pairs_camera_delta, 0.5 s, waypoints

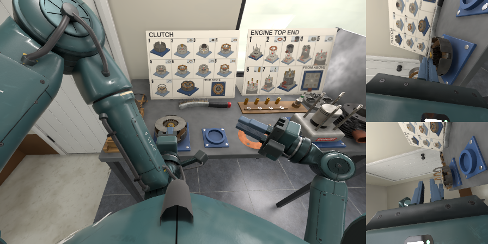R 171 4 413, -79 -45 42, -1 70 72, 16. L -40 31 456, -2 -53 85, 1 85 53, 1. Base. Camera 434, 0 -70 -72

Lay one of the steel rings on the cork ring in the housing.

R: position x=+0 y=+0 z=+0 rotation rx=+0.2 ry=-0.1 rz=+0.3 | L: position x=+0 y=+9 z=+9 rotation rx=-0.7 ry=-0.1 rz=+0.0 grip=-1 | base forward=+0 left=+0 turn_left=+0.0
